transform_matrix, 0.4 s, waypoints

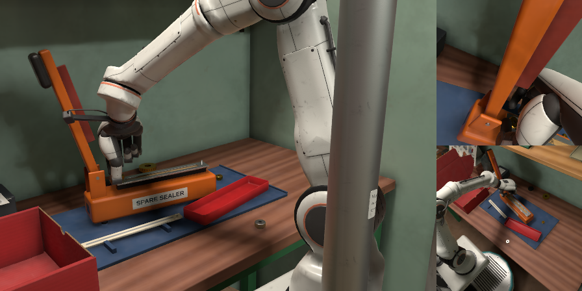R 651 114 98, 3 -1 -100, 94 -33 3, 12, tips 26 42 155, 25 90 156, 9 62 105, -14 57 94, -31 56 85. Camera -309 541 507, 75 -59 -30, -62 -78 -1
matrix: 0.331 0.943 0.026 0.651 0.944 -0.331 -0.013 0.114 -0.004 0.029 -1.000 0.098; gripper: 0.012; thumb: 0.026 0.042 0.155; index: 0.025 0.090 0.156; middle: 0.009 0.062 0.105; ring: -0.014 0.057 0.094; little: -0.031 0.056 0.085

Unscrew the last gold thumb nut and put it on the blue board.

matrix: 0.330 0.943 0.032 0.641 0.944 -0.330 -0.013 0.088 -0.002 0.034 -0.999 0.099; thumb: 0.023 0.043 0.154; index: 0.025 0.091 0.156; little: -0.030 0.056 0.085
